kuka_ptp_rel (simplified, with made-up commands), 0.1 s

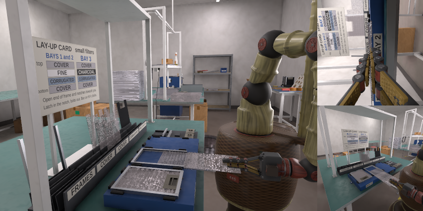R joints -62 22 64 99 -62 86 95, 333 52 797, 56 -82 -2, -1 2 -100, 0. Torso joints 108. Base. Camera 1003 461 1152, -63 -76 -17, -77 64 -2

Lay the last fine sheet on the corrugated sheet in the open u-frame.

PTP_REL {A1 0.56, A2 -0.08, A3 0.03, A4 0.08, A5 -0.56, A6 0.04, A7 0.05}
GRIP(0.5)
